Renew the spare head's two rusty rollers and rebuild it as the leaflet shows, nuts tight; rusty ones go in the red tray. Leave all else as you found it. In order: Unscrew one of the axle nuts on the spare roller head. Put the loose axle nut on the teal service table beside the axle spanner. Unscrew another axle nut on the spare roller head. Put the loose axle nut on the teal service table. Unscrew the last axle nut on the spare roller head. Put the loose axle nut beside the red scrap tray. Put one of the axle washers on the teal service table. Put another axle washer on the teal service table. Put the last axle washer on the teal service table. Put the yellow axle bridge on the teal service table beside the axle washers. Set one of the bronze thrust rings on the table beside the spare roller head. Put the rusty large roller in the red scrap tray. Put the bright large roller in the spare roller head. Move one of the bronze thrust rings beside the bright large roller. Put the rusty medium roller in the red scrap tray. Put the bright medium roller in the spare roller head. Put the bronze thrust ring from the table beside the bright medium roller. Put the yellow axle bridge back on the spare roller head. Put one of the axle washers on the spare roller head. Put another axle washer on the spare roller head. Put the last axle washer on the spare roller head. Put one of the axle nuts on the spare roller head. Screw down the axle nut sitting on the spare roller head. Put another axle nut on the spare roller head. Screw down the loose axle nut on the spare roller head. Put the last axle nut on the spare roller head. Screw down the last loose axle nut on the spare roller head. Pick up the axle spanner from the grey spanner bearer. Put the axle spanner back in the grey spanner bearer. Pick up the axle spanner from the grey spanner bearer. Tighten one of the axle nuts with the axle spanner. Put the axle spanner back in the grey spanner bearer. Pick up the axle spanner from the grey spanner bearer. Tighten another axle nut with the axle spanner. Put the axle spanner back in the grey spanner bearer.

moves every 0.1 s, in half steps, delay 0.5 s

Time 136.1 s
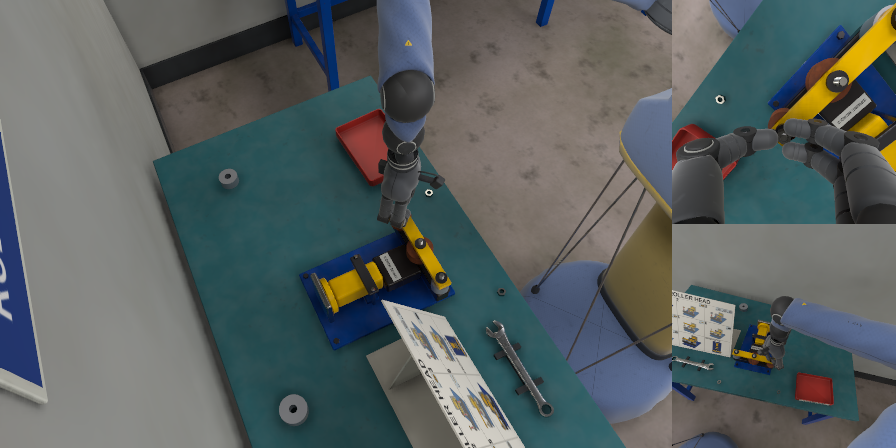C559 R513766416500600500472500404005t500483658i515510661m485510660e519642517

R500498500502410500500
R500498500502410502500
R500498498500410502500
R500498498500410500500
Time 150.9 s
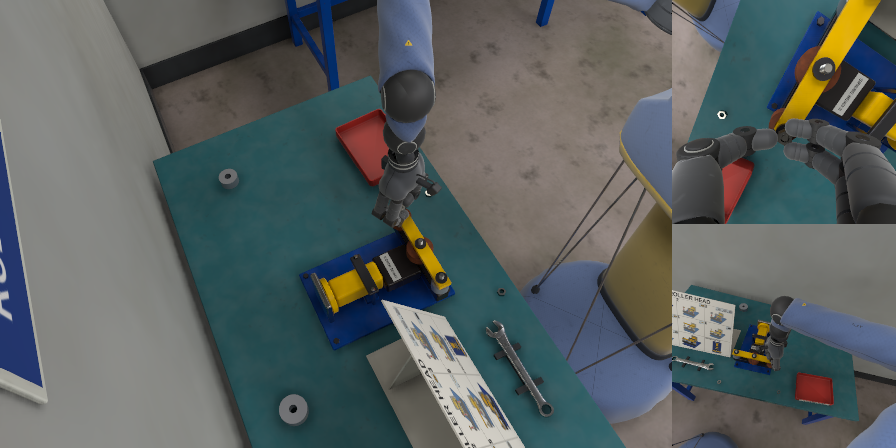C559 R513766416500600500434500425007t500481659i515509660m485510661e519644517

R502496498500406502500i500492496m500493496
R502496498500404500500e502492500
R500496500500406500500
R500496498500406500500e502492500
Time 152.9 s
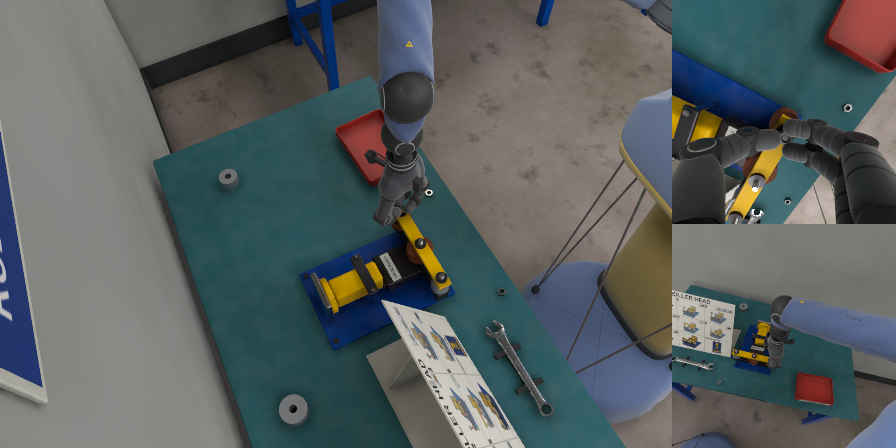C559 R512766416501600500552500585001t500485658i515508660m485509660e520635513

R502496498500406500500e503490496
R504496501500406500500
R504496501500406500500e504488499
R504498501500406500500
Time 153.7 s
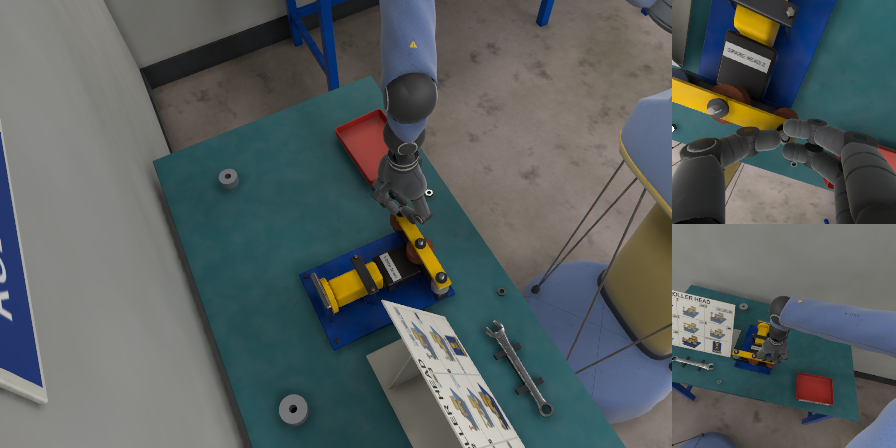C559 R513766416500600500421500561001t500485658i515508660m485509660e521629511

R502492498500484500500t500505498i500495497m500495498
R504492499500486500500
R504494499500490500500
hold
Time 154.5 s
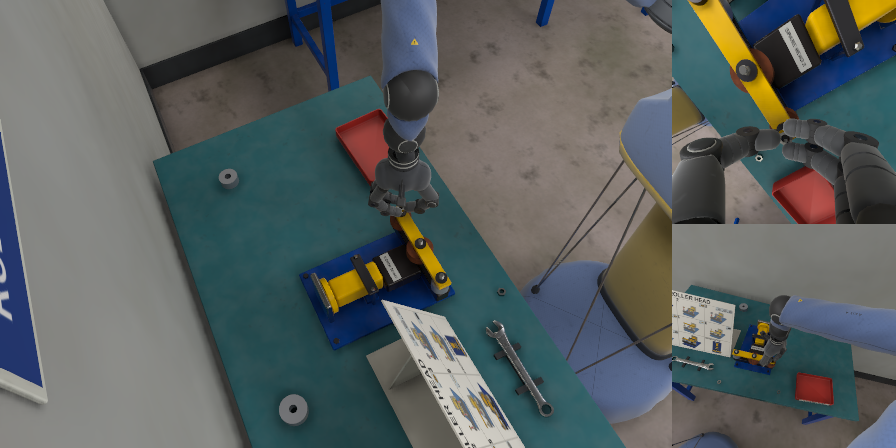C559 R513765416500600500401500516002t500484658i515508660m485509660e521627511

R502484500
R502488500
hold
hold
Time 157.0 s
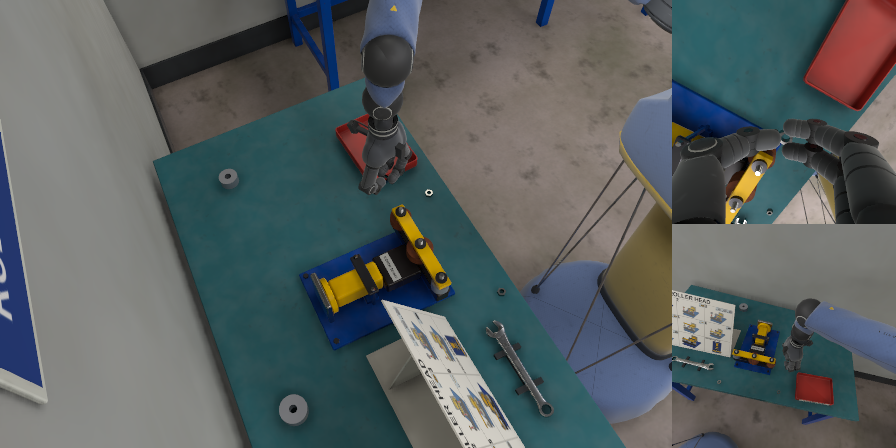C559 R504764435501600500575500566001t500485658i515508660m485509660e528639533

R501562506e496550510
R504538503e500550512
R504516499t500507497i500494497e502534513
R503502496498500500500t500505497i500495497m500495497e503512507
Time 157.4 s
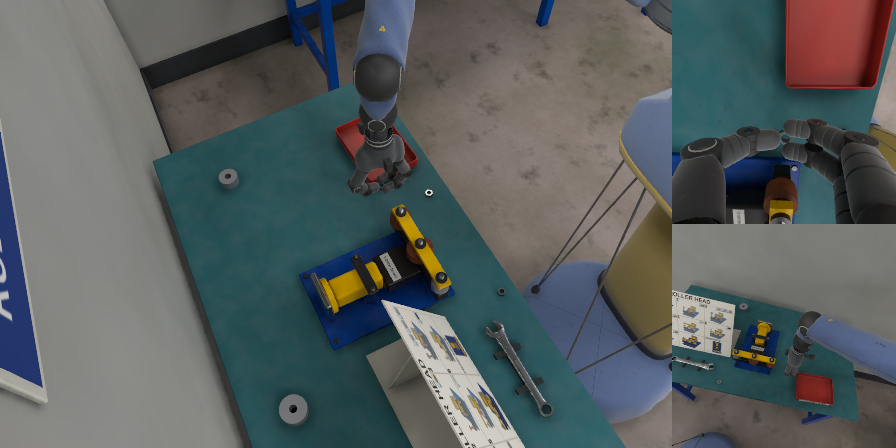C559 R502782440500600501592499540001t500485658i515508660m485509660e526650533

hold
Rt500506497
hold
hold
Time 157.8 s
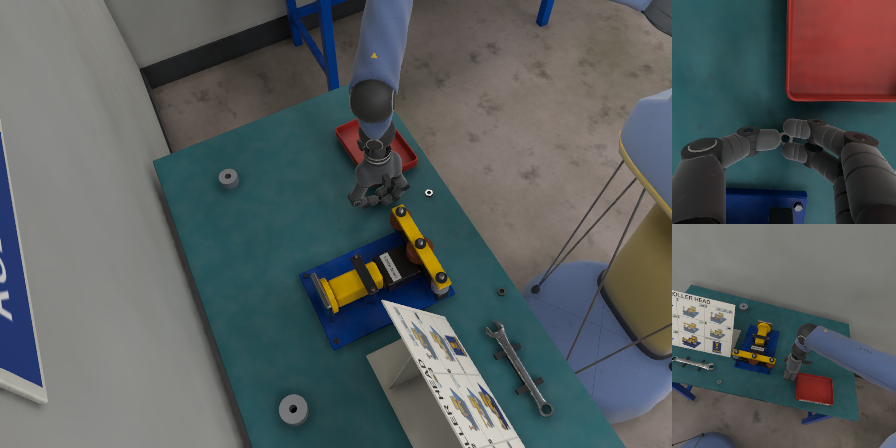C559 R502794441500600501591499540001t500485658i515508660m485509660e525659533

Rt500503499i500498499m500497499
R502496500t500499500i500499500m500499500
R502494498t500498500i500501500m500502500
R502494498t500497500i500503500m500503500
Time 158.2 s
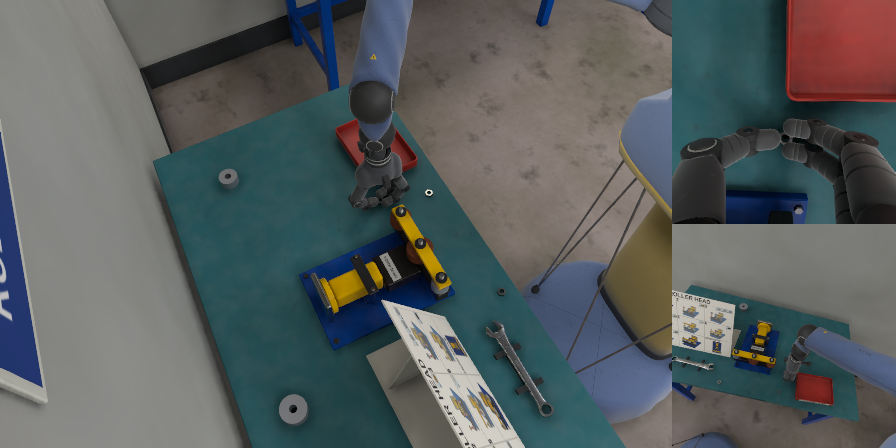C559 R501794441501600500591500540002t500485659i515508660m485509660e525659534

Rt500497499i500505499m500504499
Rt500493499i500511499m500511499
Rt500492500i500514500m500514500
Rt500495500i500511500m500511500
R502496498t500501500i500503501m500503500
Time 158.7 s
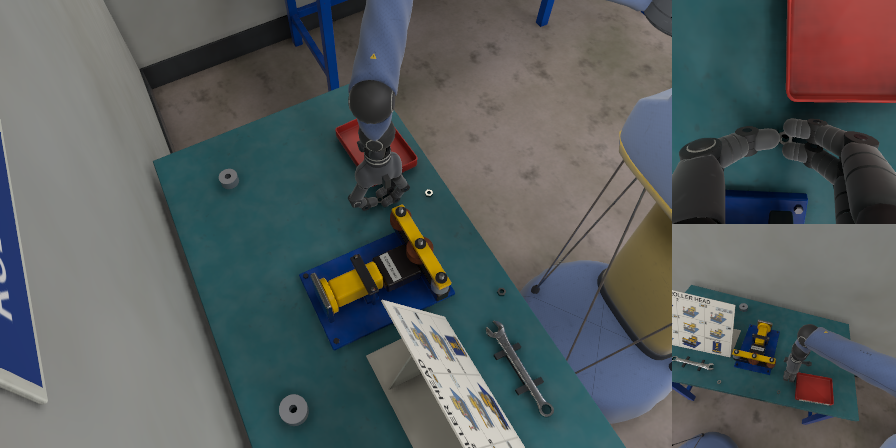C559 R501794441501600500591500540005t500482659i515509660m485510661e525658534

R502486498t500497500i500504500m500504500
R502474498t500497500
R505462497
R507450495i500502500
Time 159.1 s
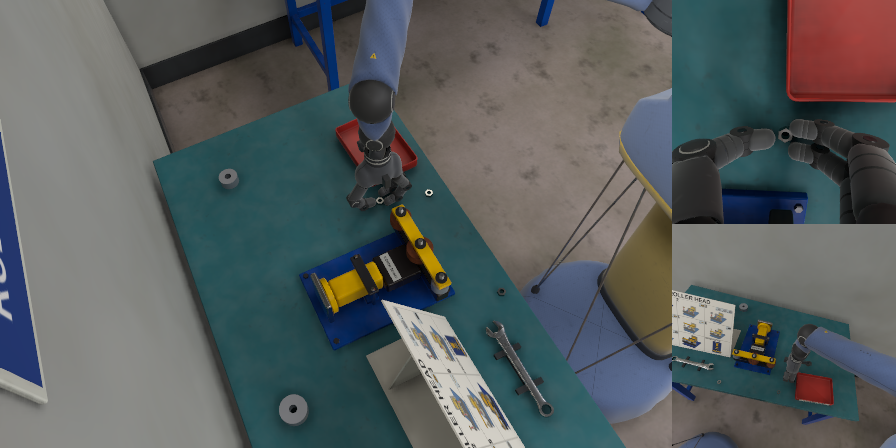C559 R501794441501600500591500540023t500475659i515521660m485521660e525658534

R506428491
R506408491e511458506
R508398487502496500500e511448504
R511398482502486500500e510452502
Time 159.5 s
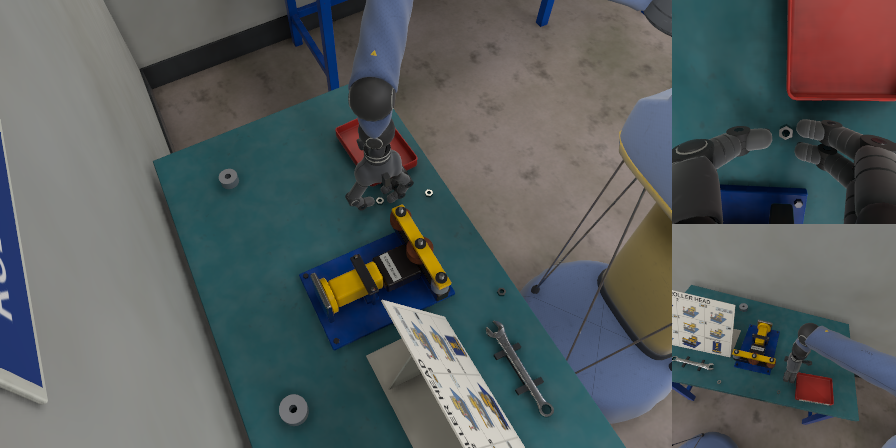C559 R501791441500600500592500540030t500473658i515525660m485526660e526656535

R515418472502456498500e500462488
R518446465502424498500e492466474
R519470461502410498500e487472469
R519484461500406500500e487480467
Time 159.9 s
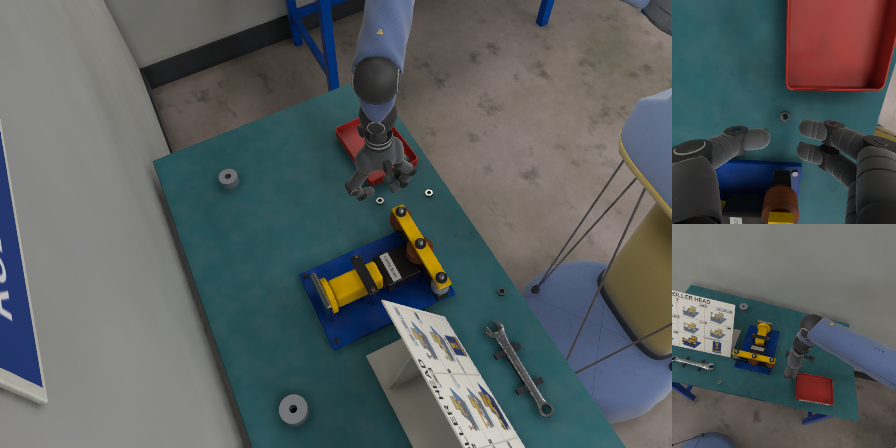C559 R502774439500600500591500541032t500472659i515526660m485527660e528647536

R521494461500406500500e487486471
R521496463500408500500e487490471
R521496463500408500500e487490469
R521498463500410500500e487490469
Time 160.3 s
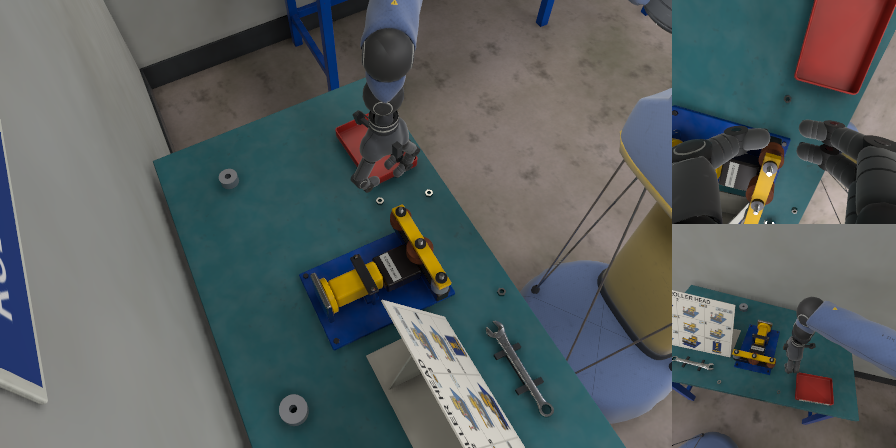C559 R505759433500600500567500574032t500472659i515526660m485527660e527639531

R521502461500434500500
R521506463500466500500
R516504476500486500500
hold
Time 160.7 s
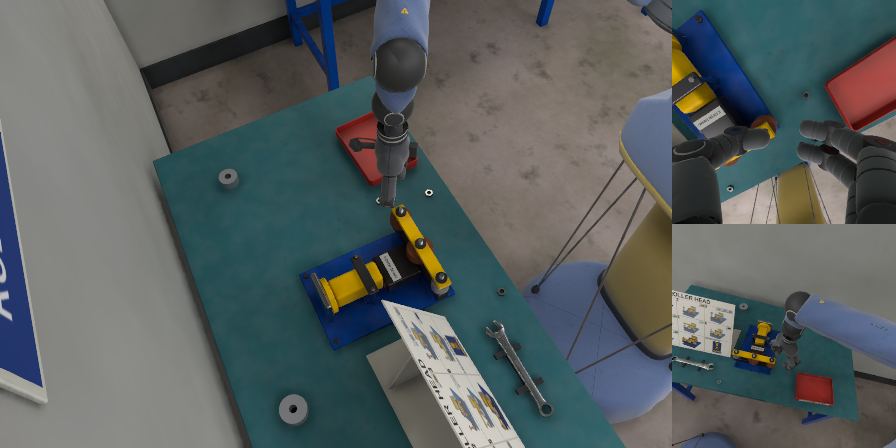C559 R509757425500600500502500600032t500472659i515526660m485527660e524635523

R504498499498500500500
R502498500
hold
R503498496t500504500i500497500m500496500
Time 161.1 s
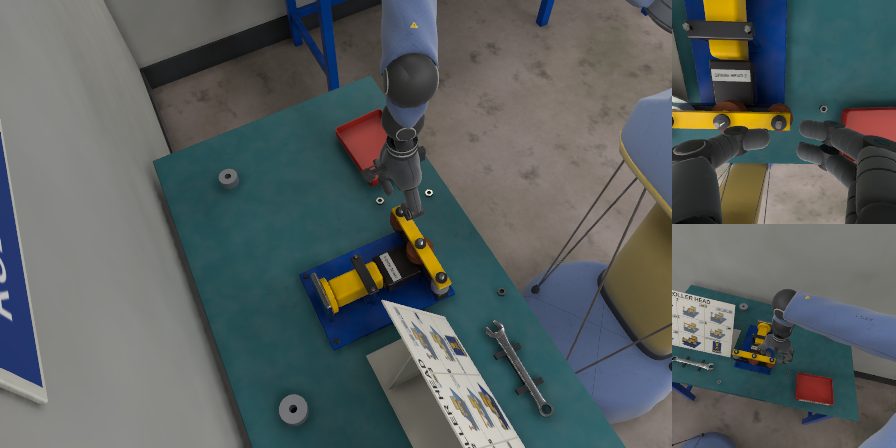C559 R513759417500600501461499592032t500472659i515526660m485527660e521634516

R501508494t500502500i500499500m500499500
R501520496t500504499i500498499m500497499
R501528496t500499500i500500501m500499500
R501528496t500501500i500499500m500498500
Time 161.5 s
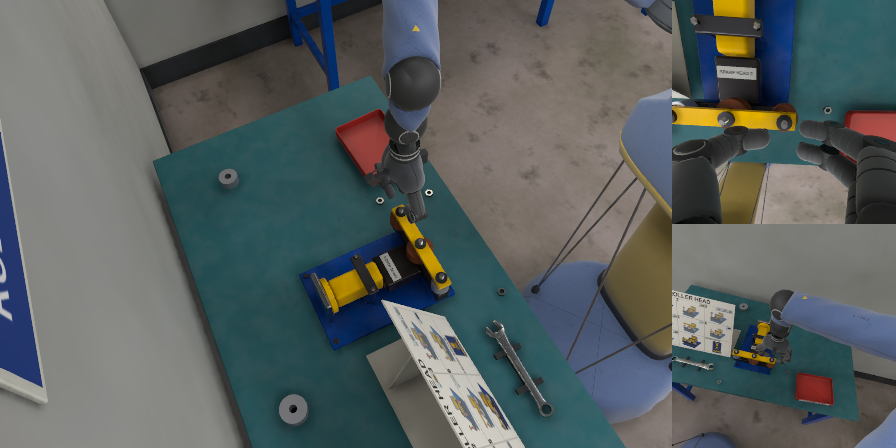C559 R513759417500600500460500592032t500472659i515526660m485527660e521634517

R502524498t500502499i500497499m500497499
R502520498t500499500i500499500m500499500e496510497
R502510498t500501500i500498500m500499500
Rt500501501
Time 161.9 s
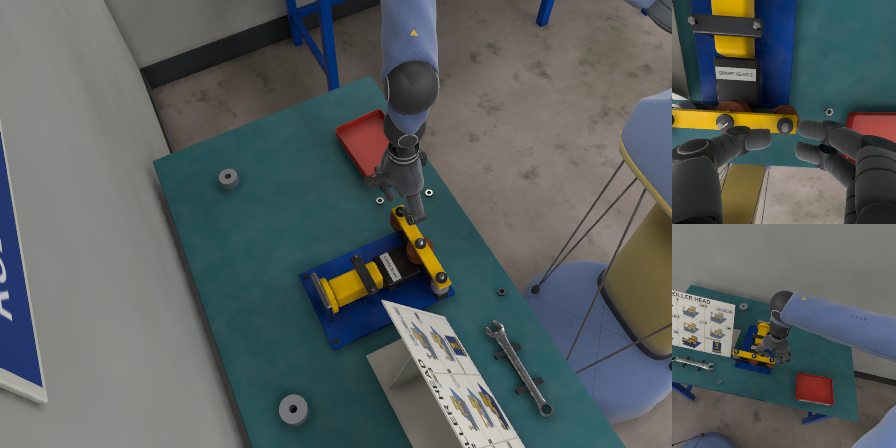C559 R513762416500600500460500592027t500475658i515525659m485524660e520637515

Rt500501500i500499500m500499500
Rt500502500i500498500m500498500
Rt500504500i500495500m500495500
hold
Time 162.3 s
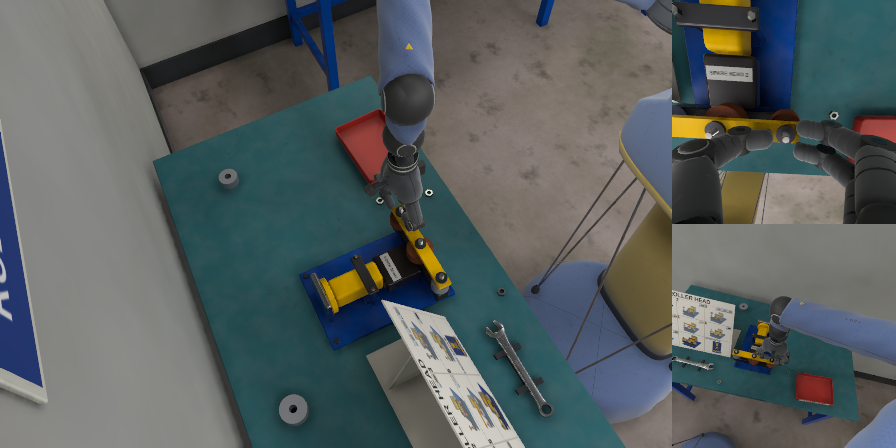C559 R513768416500600500460500592025t500475658i515523659m485522660e519639514

Rt500504500i500495500m500495500
Rt500503500i500495500m500495500
Rt500503500m500501500
Rt500503500i500495500m500501500
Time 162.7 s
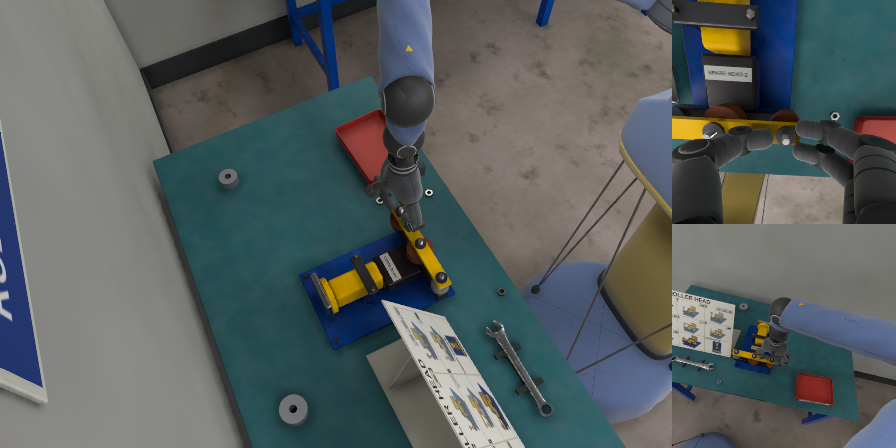C559 R513768416500600500460500592021t500477658i515521660m485520660e519639514

Rt500499500i500495500
Rt500500499i500500499m500498499
Rt500502498i500499498m500496498
Ri500499498
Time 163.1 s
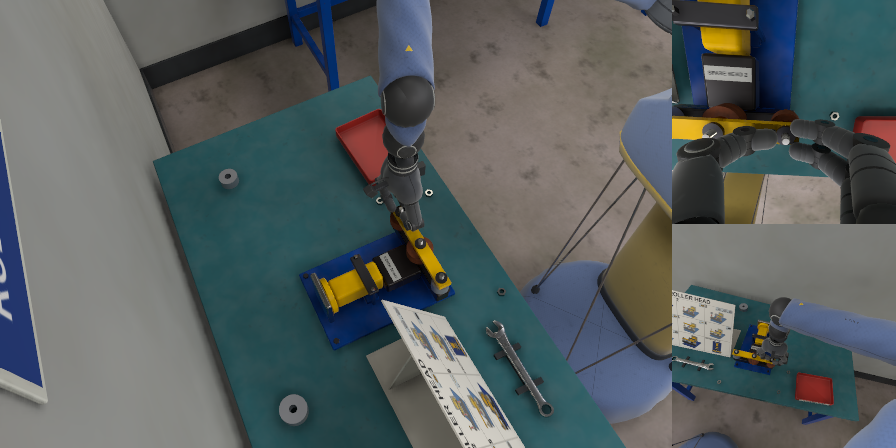C559 R513768416500600500460500592013t500481659i515516660m485517661e519639514

Rt500502499i500500499m500497499
Ri500499500
hold
Rt500503499
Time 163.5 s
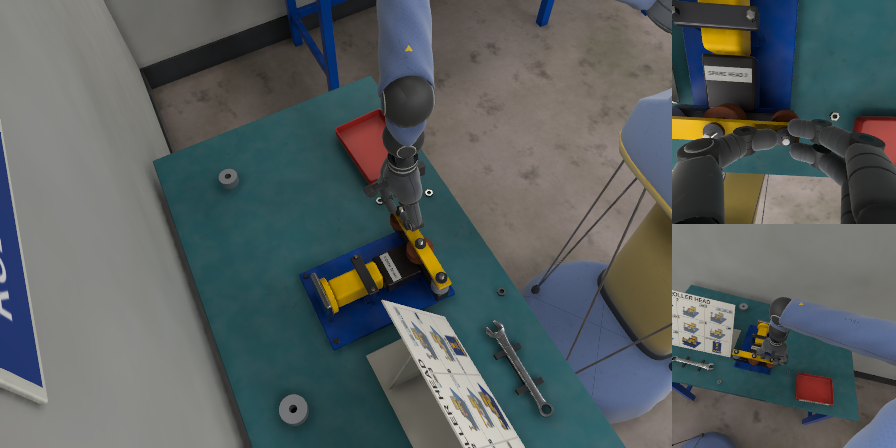C559 R513768416500600500460500592012t500481658i515514660m485518660e519639514

hold
hold
R502486498
R502476498
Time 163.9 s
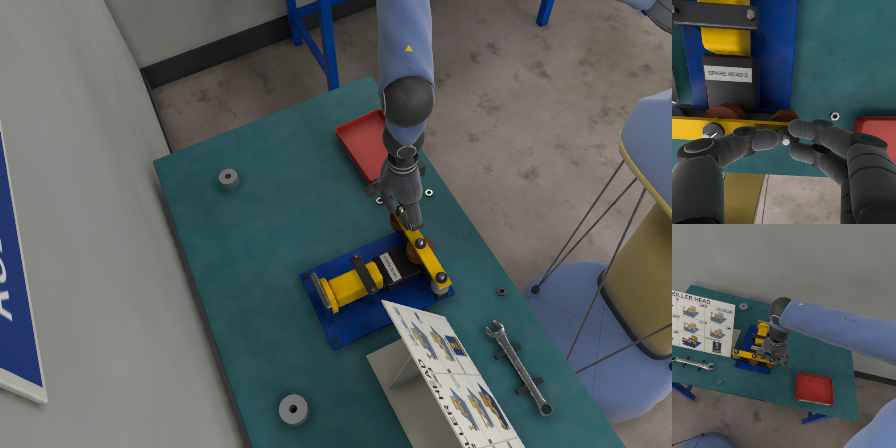C559 R513768416500600500460500592012t500481658i515514660m485518660e519639514

R504468499i500498499m500496498
R500466502500502500500
R478472508500512500500
R458480517502526500500
R452488520502556500500
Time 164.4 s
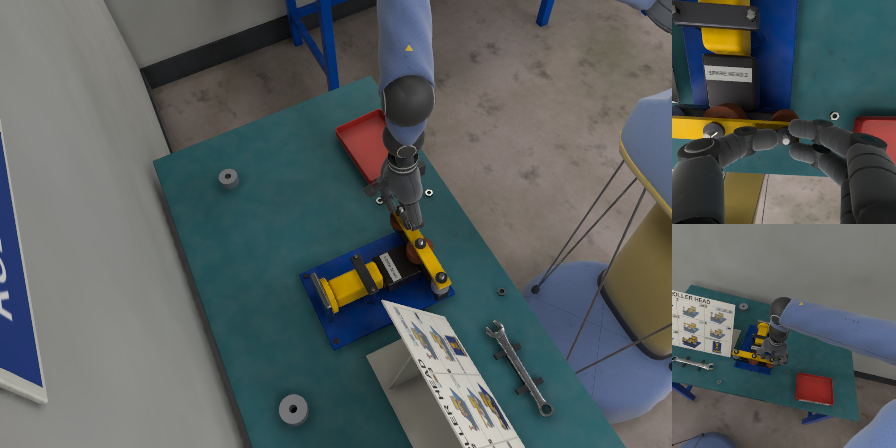C559 R513766416500600500460500592012t500482659i515515660m485518660e519638515

R452494520500584500500t500503498e506514521
R454498520500596500500e505514519
R456498519500596500500t500504498e503518517
R456502519500596500500m500495498e502522514
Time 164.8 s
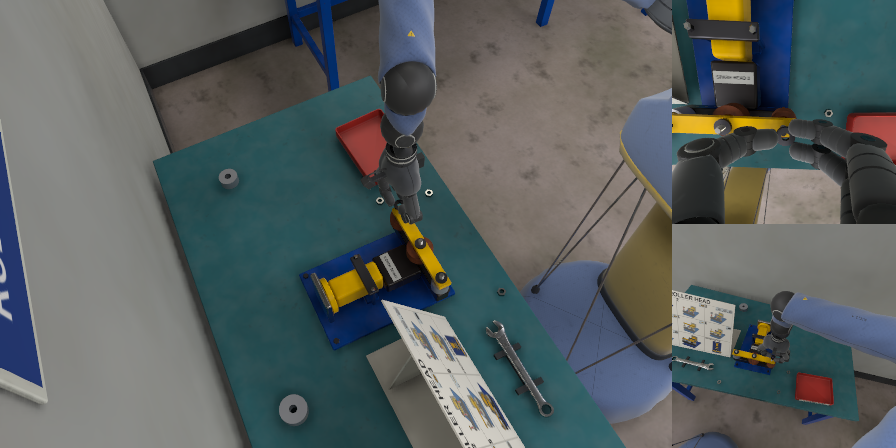C559 R509760417500600500466500594012t500482659i515514660m485518660e521636517

R456512521502596502500e500526514
R454532520502592502500e495536507
R456554519500580500500e491546503
R467580514500550500500e488552498
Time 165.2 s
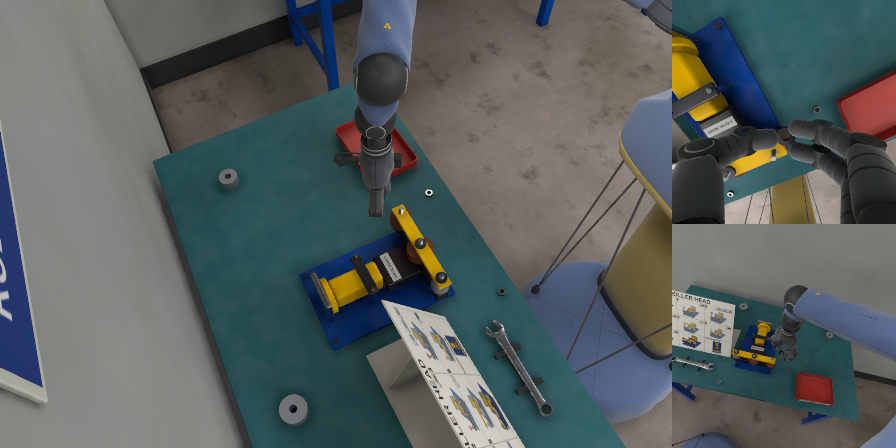C559 R498760422501600500529500596012t500482659i515514660m485518660e522638521

R478596508500518502500e485558491
R487596504e486556489
R491586503499500504500e488550488
R498564502e493538495
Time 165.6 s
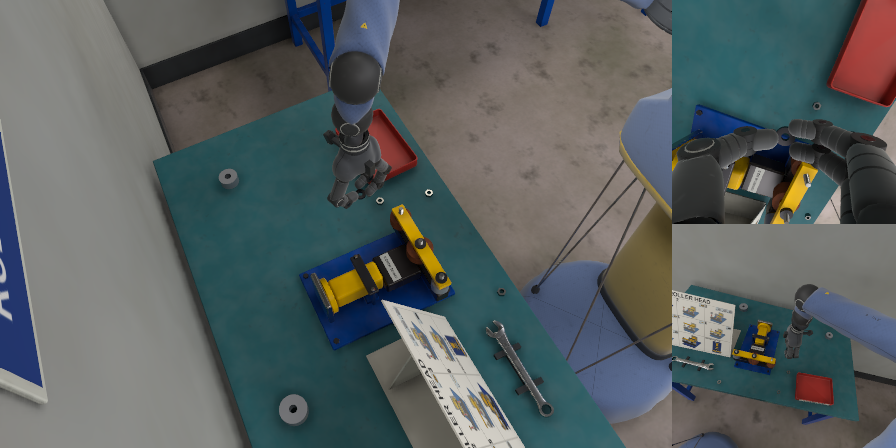C559 R487765427501600500584499554012t500482659i515514660m485518660e521646523

R502540500500498502500
R504518499
Rt500503498m500496498
Ri500499500
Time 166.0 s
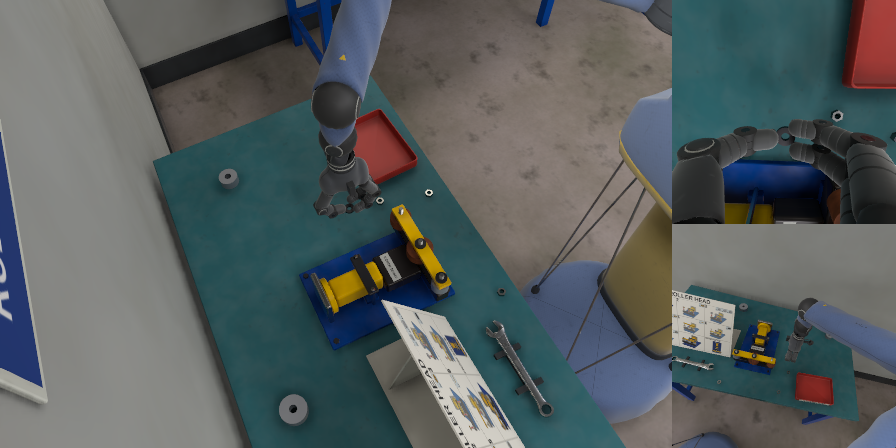C559 R482786429501600500592499540012t500482659i515514660m485518660e518656520

hold
Rt500502499m500497499
R502496500t500501500m500499500
Rt500499500i500501500m500501500
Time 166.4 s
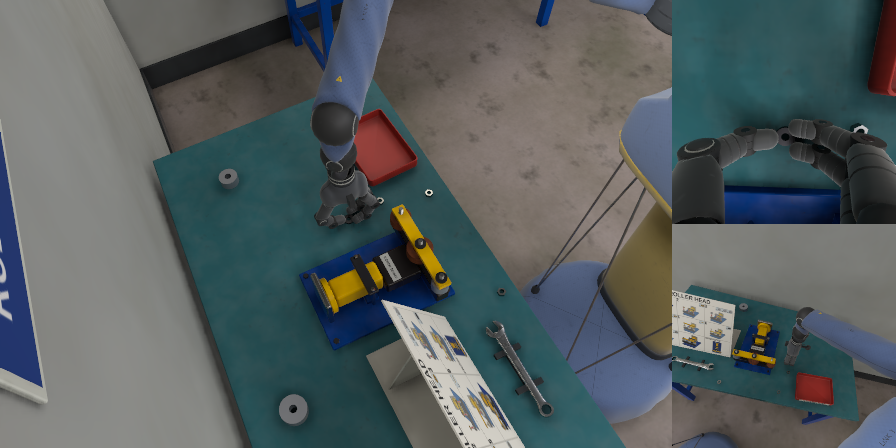C559 R482795429501600500592499540012t500482659i515514660m485518660e517660519

R502494498t500497500i500503500m500502500
Rt500496500i500504500m500504500
Rt500494500i500508500m500506500
Ri500507500
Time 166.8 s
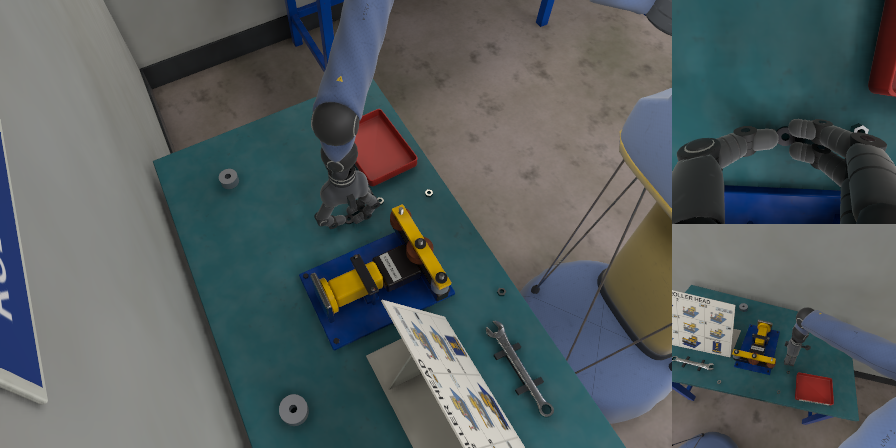C559 R482795429500600500592500540012t500482659i515514660m485518661e517660519

hold
hold
R502484498t500498500i500503500m500502500
R504470499t500497500i500503500m500503499
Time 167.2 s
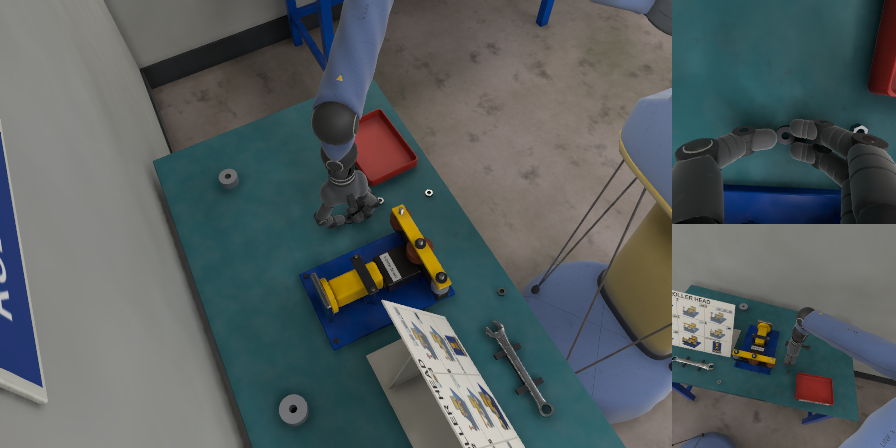C559 R482794429500600500592500540018t500479659i515517660m485520661e517659519

R507456497i500503500
R507442493
R510420490e509460508
R517404487500502500500e511452506
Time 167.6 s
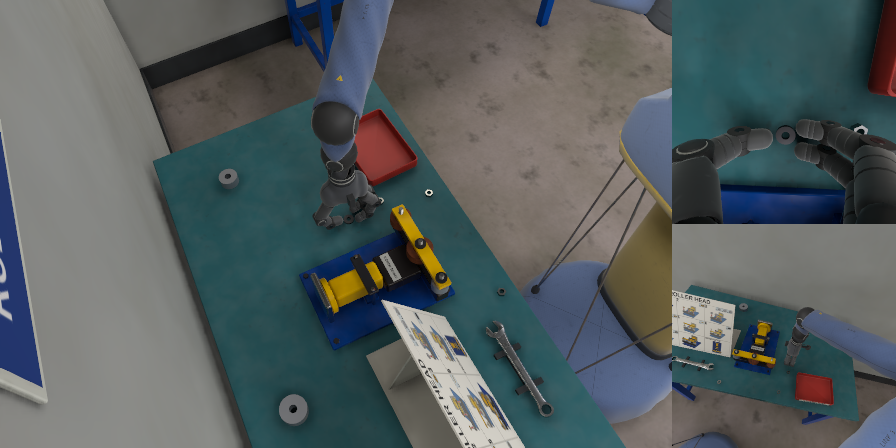C559 R482794429501600500592499540026t500475659i515523660m485524661e517659519

R524398480500514500500e510454502
R533402471502528498500
R545424461502550498500
R555448453500568498500
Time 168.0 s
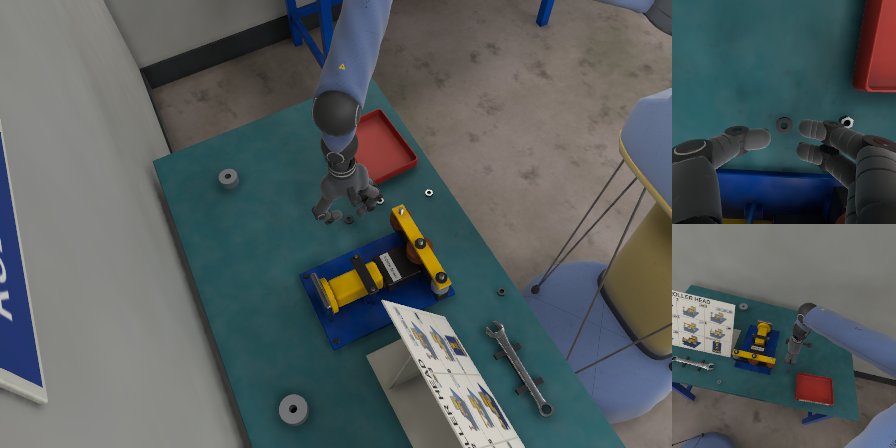C559 R483783429500600500592500540032t500472659i515526660m485527660e519653521

R557468451500574498500e490492476
R555484453500574498500e487498469
R555492455500574498500e485506469
R555496455500574498500e485510471
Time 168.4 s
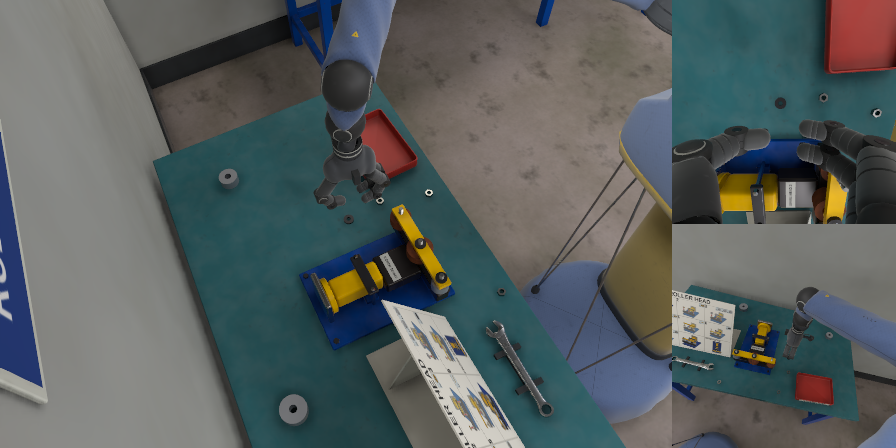C559 R488762424499600500597501525032t500472659i515527660m485527660e521643521

R555498455500574500500e485510471
R555500455500574500500e485510469
R555498453498572498500e489492461
R555502455498566498500e492472454
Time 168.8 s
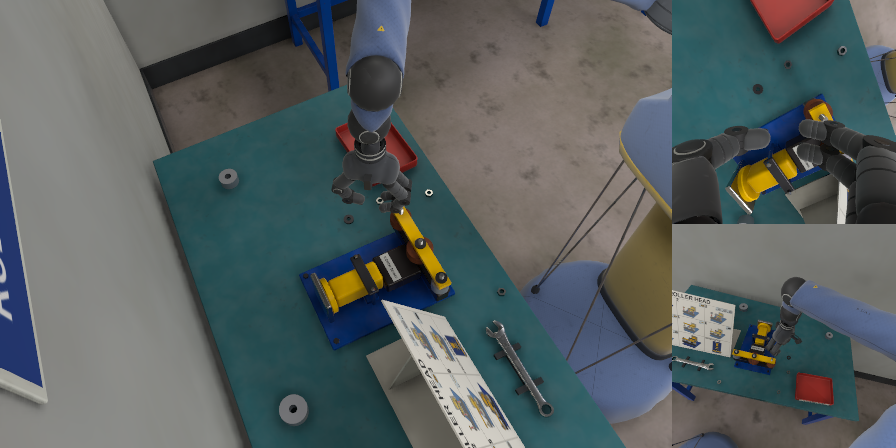C559 R500757413500600500595500469032t500472659i515527660m485527660e518642514

R548506460500544500500e492470452
R540512468500518500500e495474459
R524508482e499482482
R509500495498502498500
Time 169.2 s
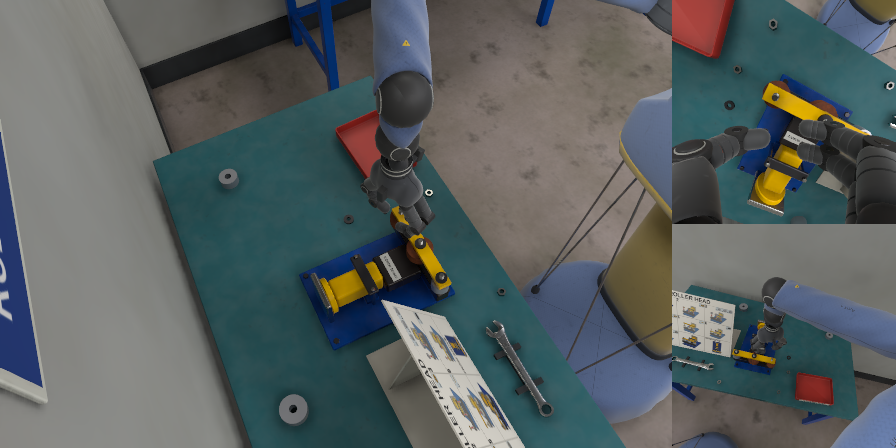C559 R512757403499600500563500423032t500472659i515527660m485527660e515642505

hold
R502498500
R503500496t500505500i500496500m500497500
R504508499i500495500m500495500
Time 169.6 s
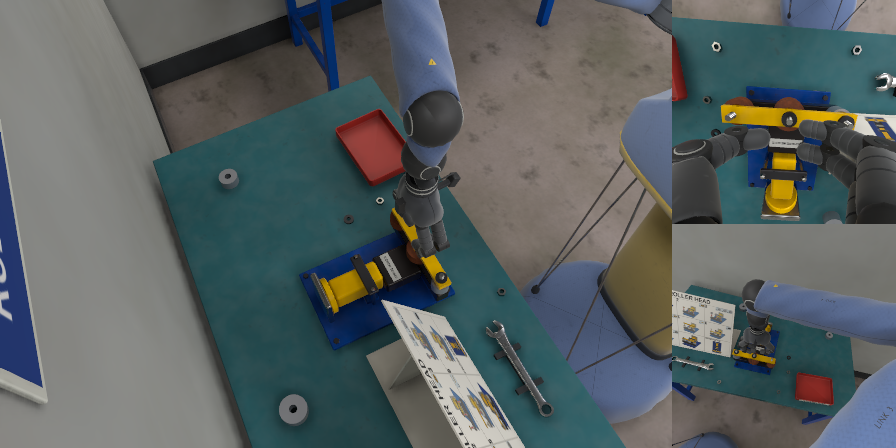C559 R521759395499600500540501409032t500472659i515527660m485527660e514635495

R504518501500498500500t500504500
R504526503t500501499i500499499m500499500
R504528503t500500501i500499500m500499500
R504524501t500499500i500499500
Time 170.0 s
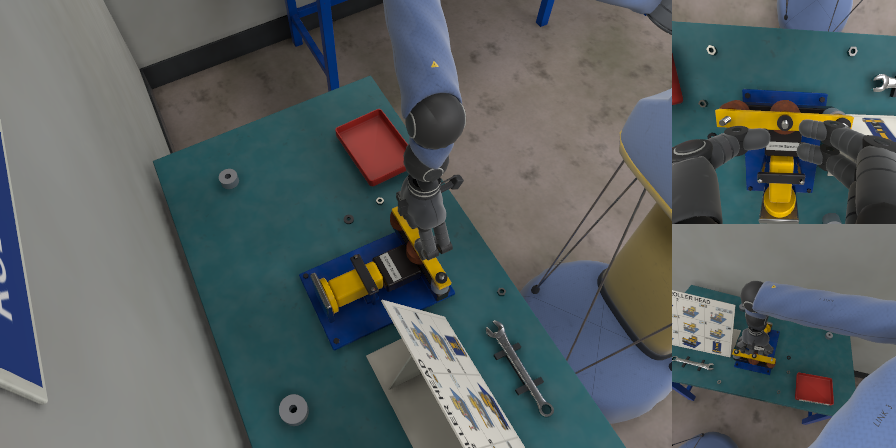C559 R521759395500600500540499408032t500472659i515526660m485527660e514635496

R504520499t500501499i500497499m500497499
R504510499t500501500i500499500m500499500
hold
Rt500500501i500501501
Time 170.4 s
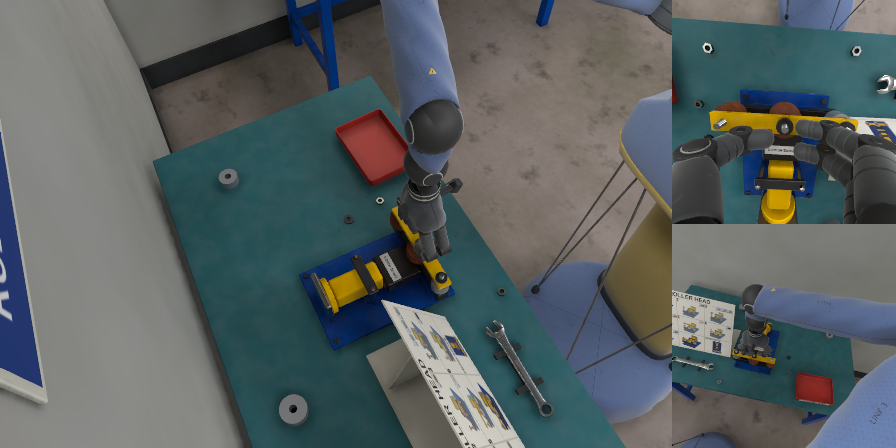C559 R521764396501600500540499409023t500477658i515522660m485523660e513639496

Rt500504500i500495500m500496500
Rt500505500i500495500m500496501
Ri500495500m500496501
Rt500504500i500495500m500495500
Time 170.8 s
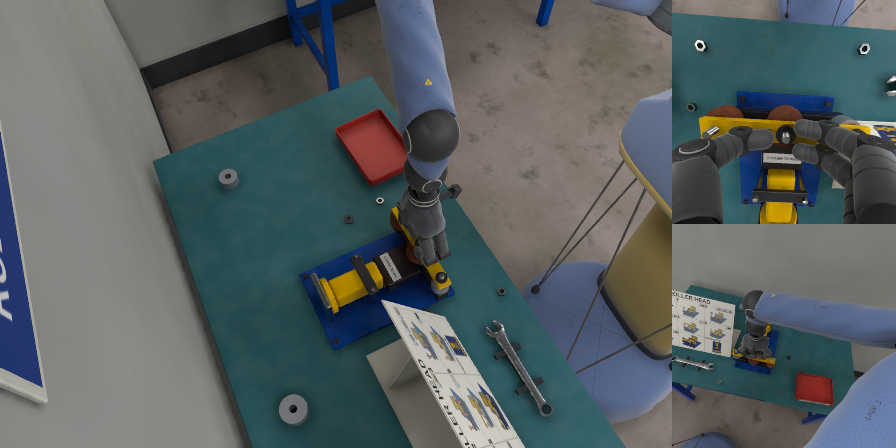C559 R522768396501600500540499409021t500477658i515521660m485521659e512641495

Rt500498500i500500499m500495500
Ri500500499m500494499
Rm500494499
Rt500501499m500499499
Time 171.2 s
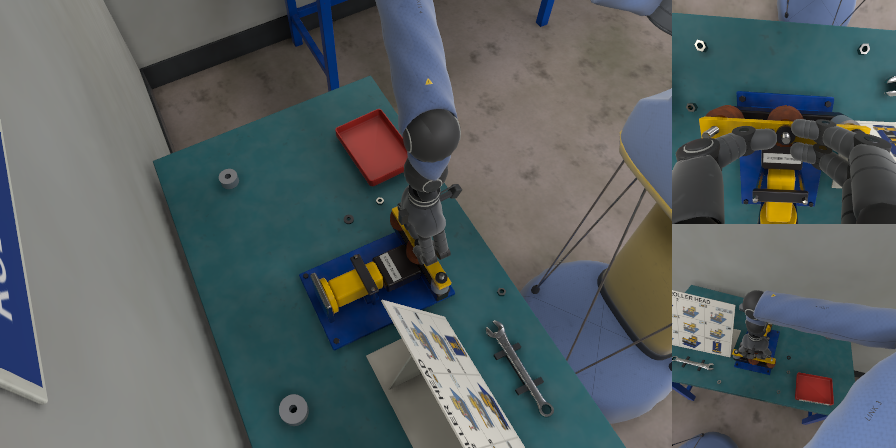C559 R522768396500600500540499409014t500481659i515517660m485518660e512641495

R502498500t500503499i500497499m500499499
Rt500505498i500496499m500498498
hold
Rt500504498i500495498m500497498
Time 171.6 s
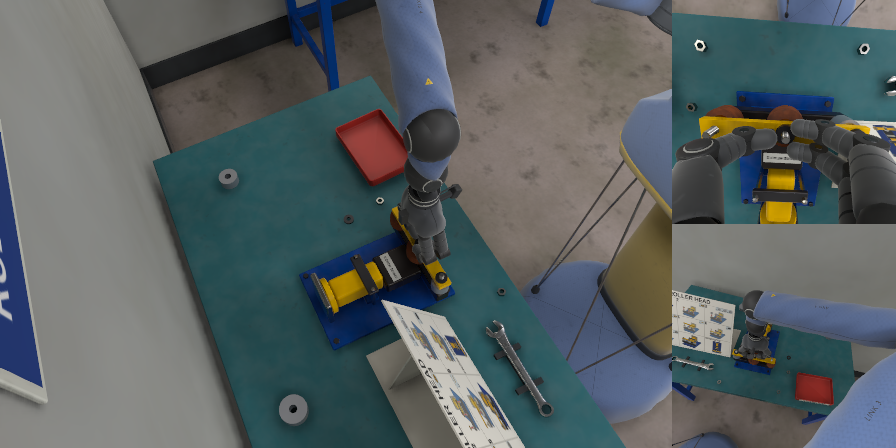C559 R521768396500600500540499409013t500480659i515517660m485514660e512641495

hold
Rt500505498m500496498
hold
hold
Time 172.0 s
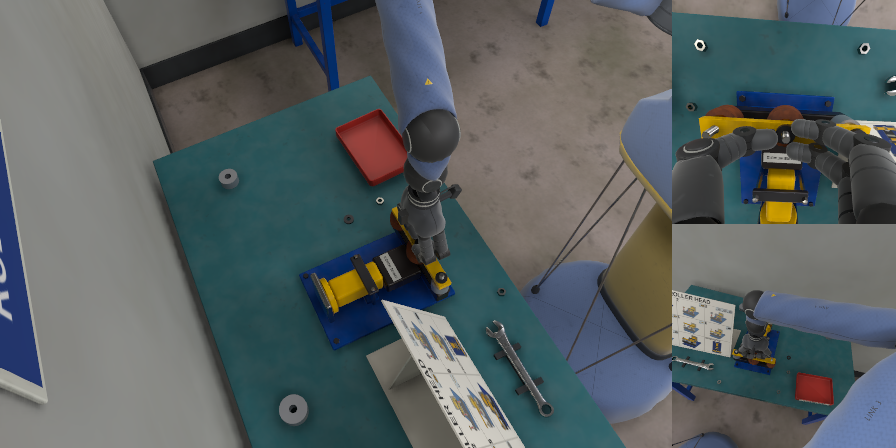C559 R521768396500600500540499409012t500481658i515518660m485514660e512641495

R502488498
R502476498e506484503
R504466499t500504498m500497498
R506464503t500503498
R515472517500494500500
R529482531500484500500m500498499
R536490539502456500500i500496498e512492537
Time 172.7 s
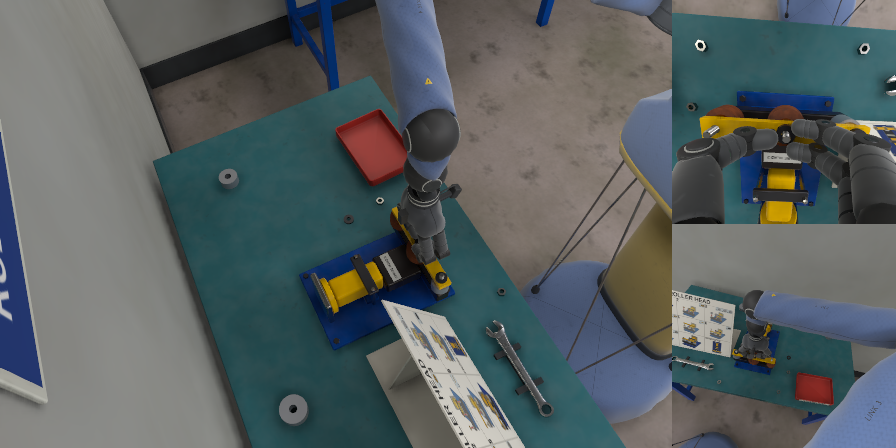C559 R521767396501600500540499409012t500481659i515518661m485514660e513639496

R535494541502428500500e512492535
R534496536500416500500e514494537
R535496535500414500500t500504498i500495498e514496537
R534498536502414500500t500505498m500497499e512502537
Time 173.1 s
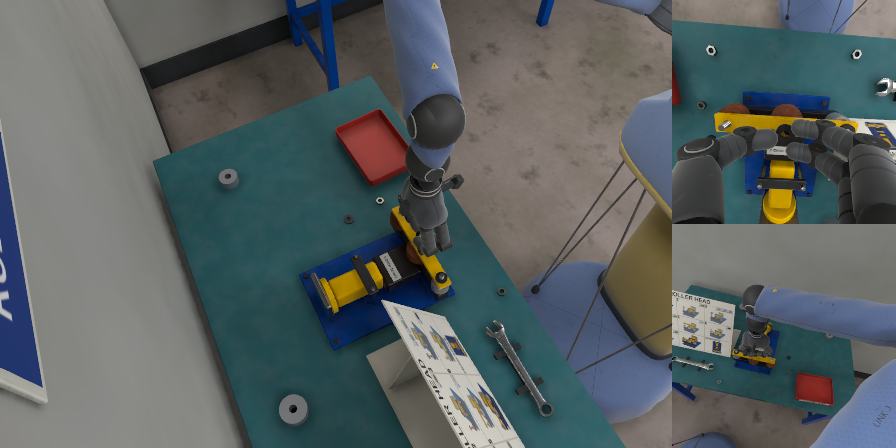C559 R523760399500600499544499410012t500481659i515517660m485514660e515636501

R532502536502414500500e512502537
R534512538500414500500e514508537
R534522538500416500500t500505497i500494497e510520534
R532546536502430498500e499538526
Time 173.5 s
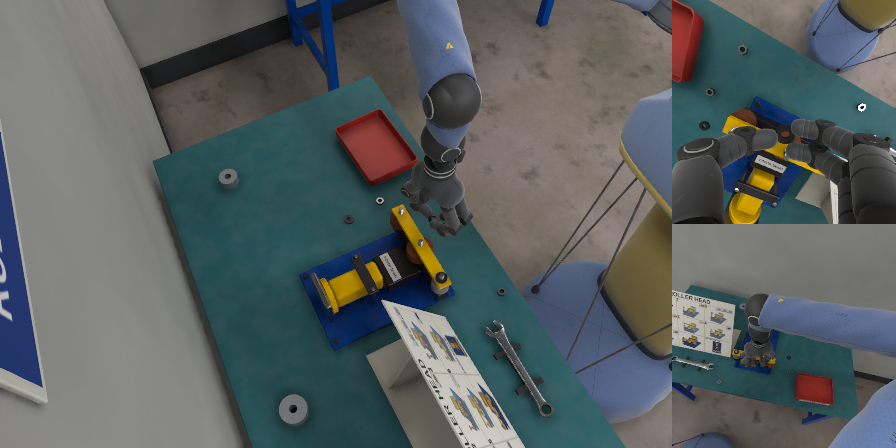C559 R531760408500600499584500446012t500481659i515517660m485514660e518634508

R529570530500450498500e495552519
R523586520500472500500e490562512
R516590513e487568506
R512582510e488564500
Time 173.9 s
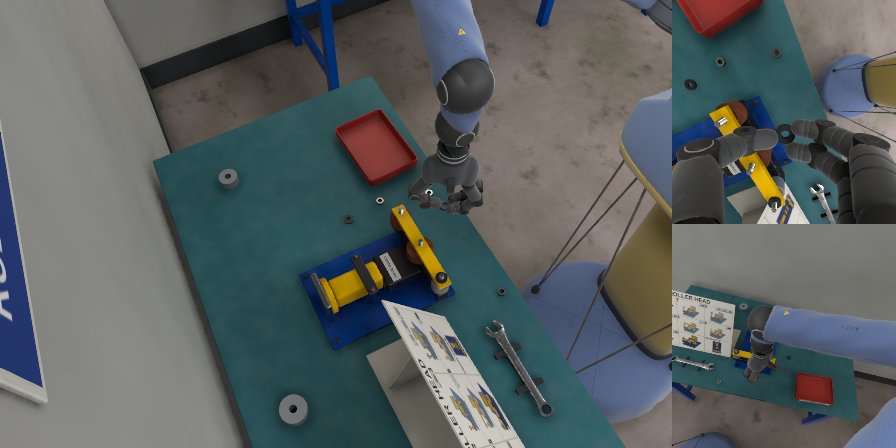C559 R538762416500600500600500509012t500481659i515518661m485514660e520635515

R511570508e493556507
R509552506e497542508
R506532501e499528508
R502512498e501516506
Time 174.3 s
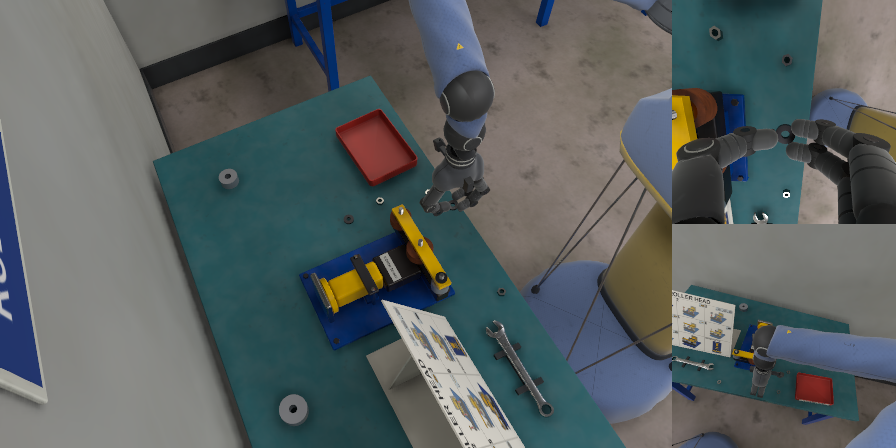C559 R543779422500600500591499541012t500481659i515518661m485514660e517648515

Rt500503498i500495498m500498500e503504509
hold
Rm500498499
Ri500497498m500499499
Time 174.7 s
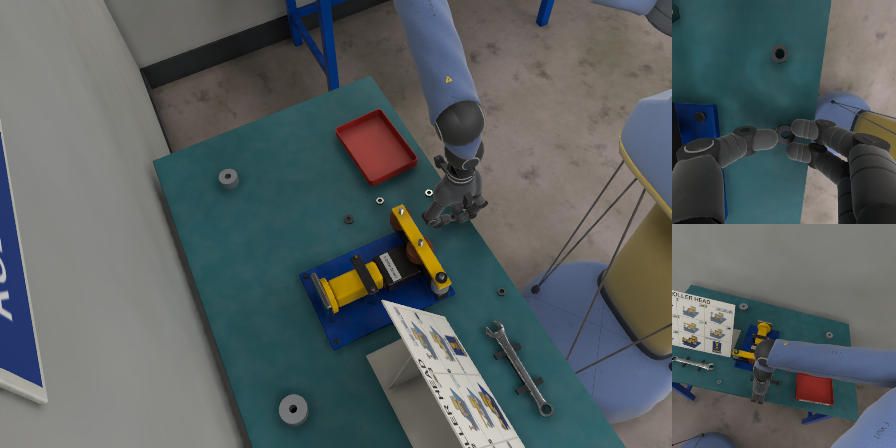C559 R544793424500600500592499540012t500481659i515518661m485514660e515657514

Rt500501499i500499499
R502496498t500499500i500501500m500501500
Rt500498500i500502500m500503500
R504494499t500496500i500504500m500504500
